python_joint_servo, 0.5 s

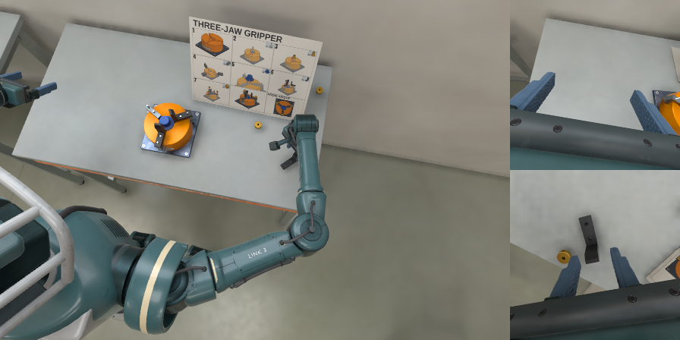R joints 70 59 -82 73 -96 80 -124, 503 -432 81, -2 1 -100, 67 74 -1, 44. L joints 10 41 16 122 -135 85 7, 488 384 239, 74 -6 -67, -8 -100 0, 110. Torso joints 492. Base. Camera 150 -385 1079, 25 7 -97, 23 -97 -1
right.servo_j([1.228, 1.029, -1.427, 1.269, -1.682, 1.392, -2.164])
right.gripper.move(0.044)
left.servo_j([0.171, 0.717, 0.272, 2.127, -2.350, 1.487, 0.118])
left.gripper.move(0.110)
torso.move(0.492)
base.move(0.000, 0.000, 0.000)

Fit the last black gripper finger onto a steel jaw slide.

right.servo_j([1.220, 1.041, -1.427, 1.266, -1.692, 1.373, -2.178])
